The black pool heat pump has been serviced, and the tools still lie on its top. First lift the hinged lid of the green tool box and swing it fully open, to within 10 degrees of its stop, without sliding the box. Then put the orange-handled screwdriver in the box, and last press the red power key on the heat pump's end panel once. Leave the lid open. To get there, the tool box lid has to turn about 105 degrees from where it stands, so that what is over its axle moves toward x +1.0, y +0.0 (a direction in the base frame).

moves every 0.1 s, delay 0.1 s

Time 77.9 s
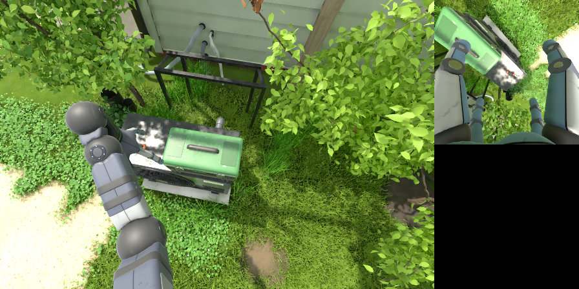C569 R433654299500600500401500517150t500414647i586500647m500586647r414500647e462611242

hold
R501502498502500501500t500504500i496500500m500496500r504500500
R503504495505500503500t500507500i493500500m500493500r507500500
R504507492508500504500t500510500i490500500m500490500r510500500
R505508490510500505500t500510500i490500500m500490500r510500500
R506510488512500506500t500509500i489500500m500489500r511500500
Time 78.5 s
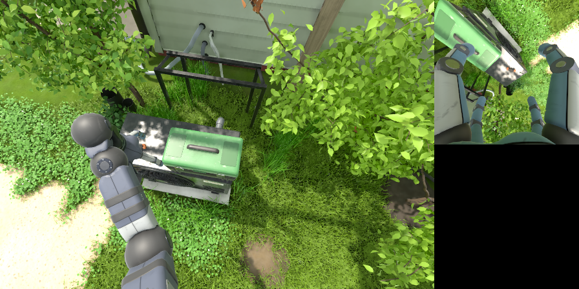C569 R434656297496600509402494517138t500423647i577500647m500577647r423500647e465616237

R507511486514500507500t500507500i489500500m500489500r511500500
R508513485515501508500t500505500i489500500m500489500r511500500
R509514485516502509500t500505500i489500500m500489500r511500500
R513514485517505510500t500506500i489500500m500489500r511500500
R516515485517509512500t500507500i489500500m500489500r511500500
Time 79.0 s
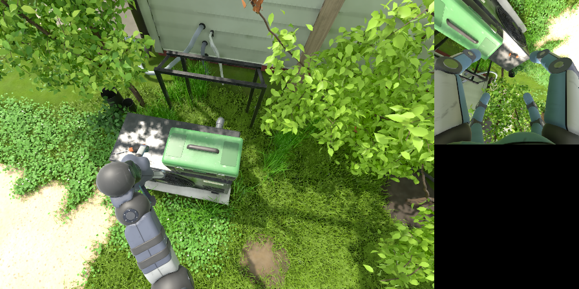C569 R438662290482592535404476515112t500433647i561500647m500561647r439500647e475631217

R519516486517513515500t500508500i489500500m500489500r511500500
R520516487516515517500t500509500i489500500m500489500r511500500
R521516487516515518500t500509500i488500500m500488500r512500500
R521517487516516520500t500509500i488500500m500488500r512500500
R522517486516516521500t500509500i488500500m500488500r512500500
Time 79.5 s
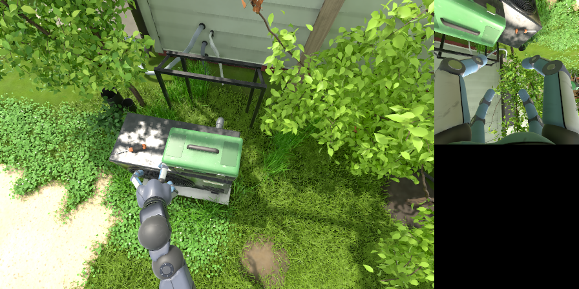C569 R448670284471570566421444525083t500446647i545500647m500545647r455500647e491639185

R522517487515515522500t500509500i488500500m500488500r512500500
R521516488514514523500t500510500i488500500m500488500r512500500
R520516488514513523500t500511499i494500499m500494499r506500499
R519515488513512522500t500512499i494500499m500494499r506500499
R518513489512510521500t500512500
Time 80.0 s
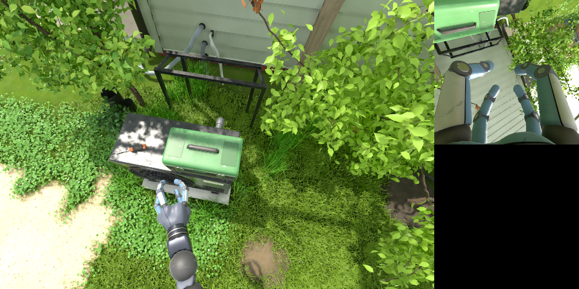C569 R459678278470537588458412523053t500461647i530500647m500530647r470500647e498635163

R516511491511508520500t500503500i498500500m500498500r502500500
R514510491510507518500t500507497i486500495m500486495r514500495
R512508493509506516500t500502500i499500500m500499500r501500500
R510507495507504513500t500504501
R507505497505503509500
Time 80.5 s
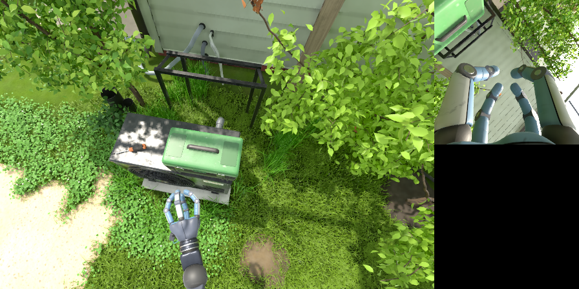C569 R467683273474511596493401510035t500471645i522500645m500522645r478500645e497635161

Rt500504498i494500498m500494498r506500498
Rt500501500i502500501m500502501r498500501
R500499500i502500501m500502501r498500501
hold
hold
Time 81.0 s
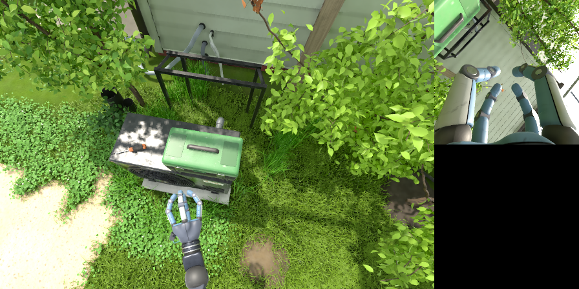C569 R468683272475507597498400506037t500473647i526500646m500526646r474500646e497635163

hold
B500503495
B502510483
B504520468
B506530453
B508538441
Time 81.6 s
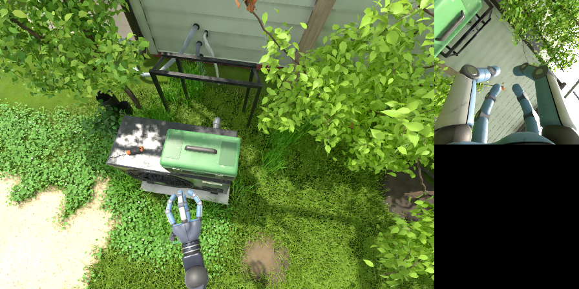C569 R468684272475507597498400507038t500473647i527500647m500527647r473500647e497635163

B509542432
B509544429
B509543431
B509540436
B508534446
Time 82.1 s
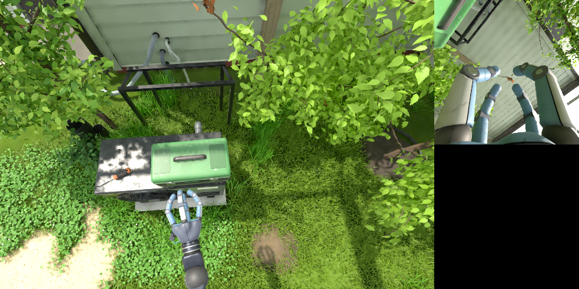C569 R468683272475507597498400507038t500473647i527500647m500527647r473500647e497635163

B505526459
B503516474
hold
hold
hold
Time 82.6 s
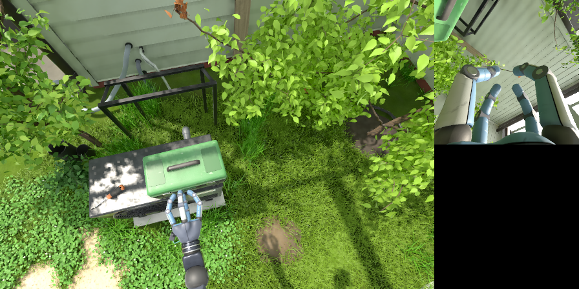C569 R468683272475507597498400507038t500473647i527500647m500527647r473500647e497635163

hold
hold
hold
R500502500
R500506500e500506500
R500510500e500511499
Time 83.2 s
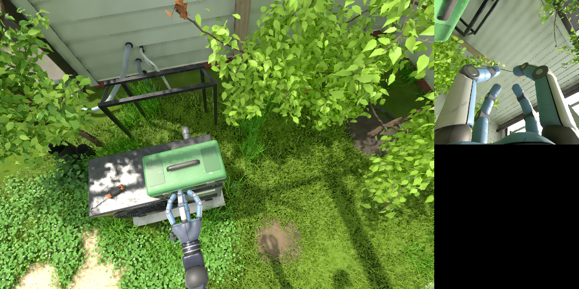C569 R468684272475507597498400507038t500473647i527500647m500527647r473500647e497635163

R500514500e500515499
R500517500e500518499
R500521500e500521500
R500524500e499522502
R500526500e499522504
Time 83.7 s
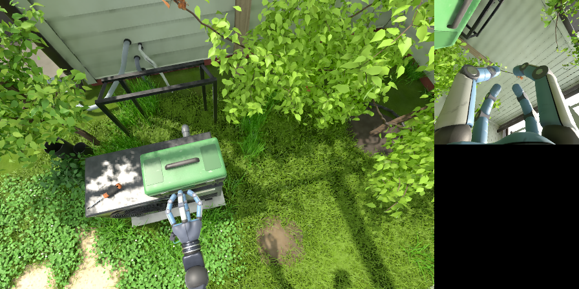C569 R468684272475507597498400507038t500473647i527500647m500527647r473500647e497634163

R500524500e499521503
R500522500e500520501
R500520500e500520500
R500519500e500520499
R500520500e500520499
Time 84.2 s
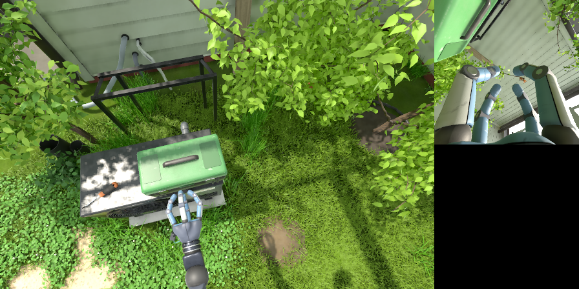C569 R468686272475507597498400506038t500473647i527500647m500527647r473500647e496634164

R500519500e500521499
R500520500e500521499
R500520500e500521499
R500522500e500521500
R500521500e500521500
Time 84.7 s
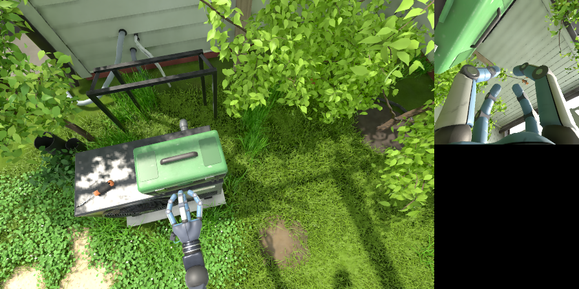C569 R468685272475507597498400506038t500473647i527500647m500527647r473500647e496634164

R500522500e500521501
R500521500e500521500
R500520500e500521499
R500521500e500521500
R500521500e500521500
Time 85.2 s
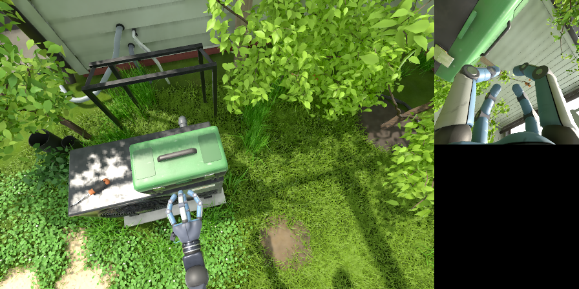C569 R468685272475507597498400507038t500473647i527500647m500527647r473500647e496634164

R500521500e500521500
R500520500e500521499
R500521500e500521500
R500521500e500521500
R500521500e500521500
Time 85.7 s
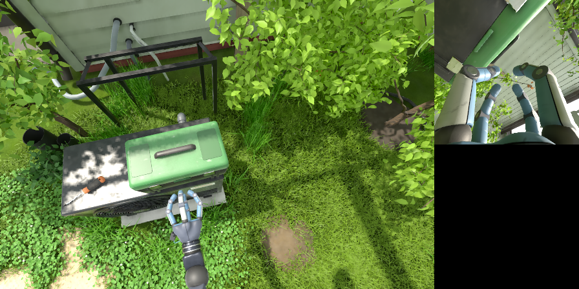C569 R468685272475507597498400507038t500473647i527500647m500527647r473500647e496634164

R500520500e500521499
R500521500e500521500
R500521500e500521500
R500521500e500521500
R500521500e500521500
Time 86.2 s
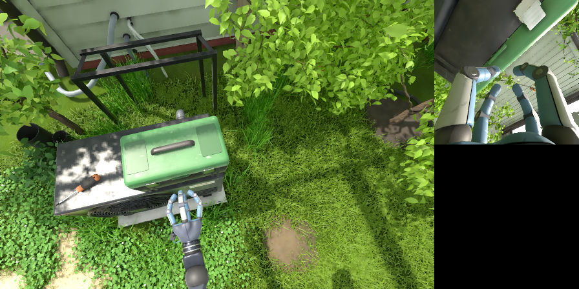C569 R468685272475507597498400506038t500473647i527500647m500527647r473500647e496634164

R500521500e500521500
R500520500e501521499
R499517500e501521497
R500514499e501518496
R500510499e501512497
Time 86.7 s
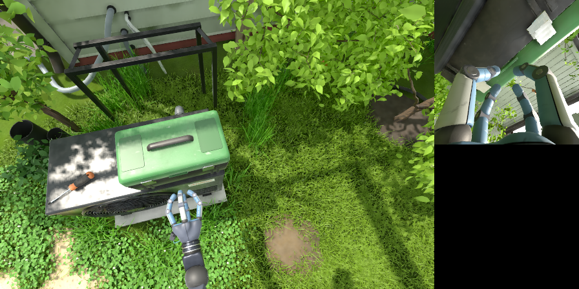C569 R468684272475507597498400507038t500473647i527500647m500527647r473500647e497634164

R500505500e500506500
hold
hold
hold
R501499502
R501498505501500501500
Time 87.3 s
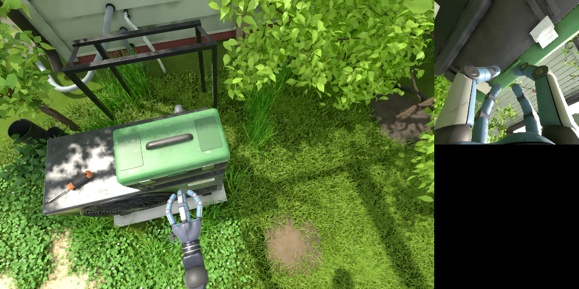C569 R468683272475507597498400507038t500473647i527500647m500527647r473500647e497635163

R497500514502500501500
R494504523503500501500
R493505527503500501500
R494505525503500501500
R494504519502500500500
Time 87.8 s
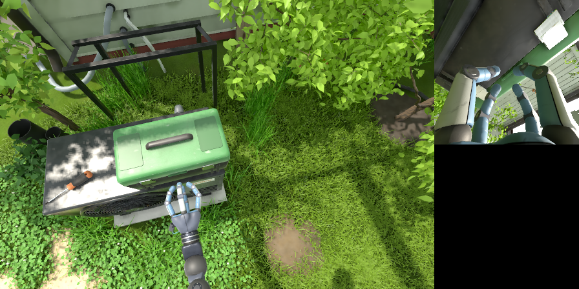C569 R467684281475503597500400503038t500473647i527500647m500527647r473500647e494637172

R496502515501500500500
R497501510
R499501506
R499501503500500500500
R500498501
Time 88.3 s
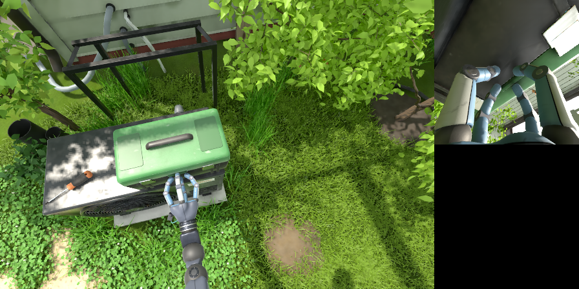C569 R465685288475500597500400500038t500473647i527500647m500527647r473500647e492638181

R500487500
R501478499
R501483497503500501500
R500490498507500502500i500504500
R501497496508500502500i500503500
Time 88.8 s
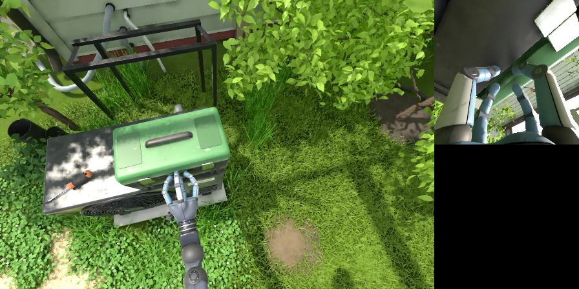C569 R465679288475499597500400499038t500473647i527498647m500527647r473498647e493638176

R502496494509500502500r500503500
R501494496508500502500
R500493500507500502500r500501500
R499496504504500501500i500499500r500499500
R498498507r500499500
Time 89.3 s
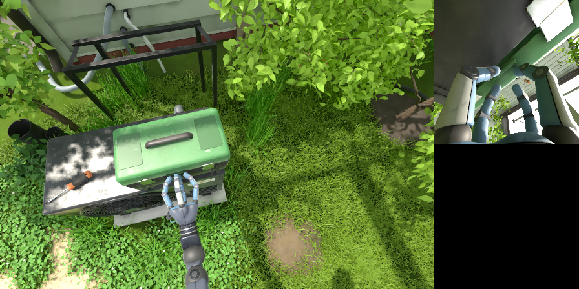C569 R465676286476484596504401485038t500473647i527501647m500527647r473501647e492638180

R498500506
R498501504
hold
R500500502
hold
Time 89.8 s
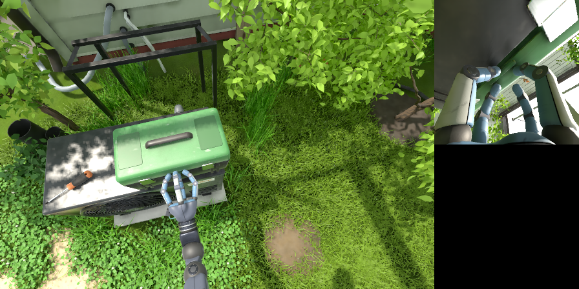C569 R464675288476483596504401484037t500474646i527500647m500527647r473500647e491638183

hold
R500489503499500500500
R499476505497500499500t500498501
R498464507t500499500
R497457511499500500500
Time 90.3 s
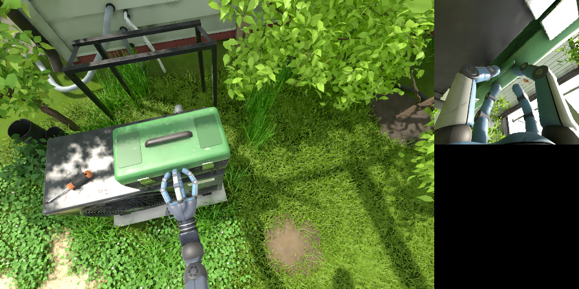C569 R464671289476486596504401486039t500472647i527500647m500527647r473500647e492638179

R495455517495500499500
R494455521490500497500t500501500
R493457525485500496500t500501500
R492460529482500495500
R491463533480500495500t500501500
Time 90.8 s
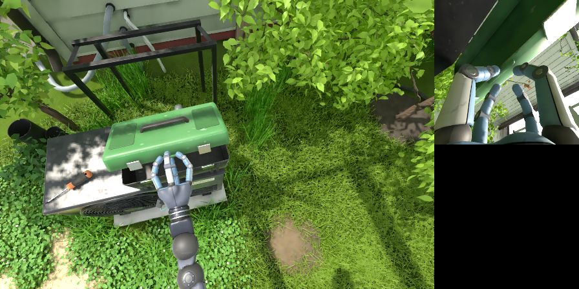C569 R462649298475501597499400501039t500472647i527500647m500527647r473500647e494637173

R491467536478500495500t500501500
R490471538476500494500
R490475540476500494500
R489479541478500494500t500501500
R489484542480500495500
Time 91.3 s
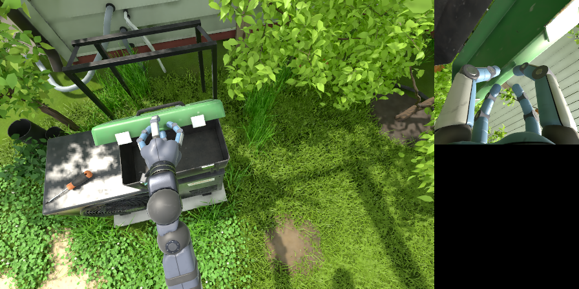C569 R457633317477541588490409540038t500473647i527500647m500527647r473500647e486637203

R488488543485500497500
R489491543490500498500
R490496539493500498500
R491500535494500498500
R492503532495500499500
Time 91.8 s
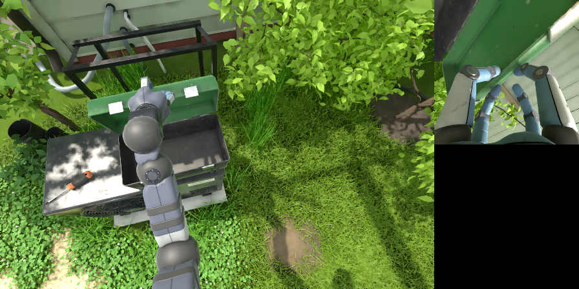C569 R451627339481562576485422560038t500473647i527501647m500527647r473501647e478622235

R492504529496500499500i501498500r500498500
R494505523497500499500t500499500
R495506518498500499500r500497500
R496506514498500499500
R496507513498500500500t500499500i502497500m500502500r498497500
